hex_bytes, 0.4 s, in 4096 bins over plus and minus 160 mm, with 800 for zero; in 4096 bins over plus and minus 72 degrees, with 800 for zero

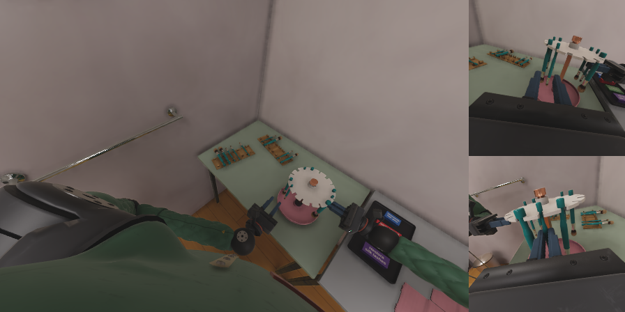R 396 640 276, -74 0 67, 67 0 74, 8. L 170 637 277, 68 7 73, 73 1 -68, 25. Base. Camera 1566, 0 77 64, 100 0 0

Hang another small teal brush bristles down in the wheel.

7E38037FD800800800CB1800800800800800800C5F800800800
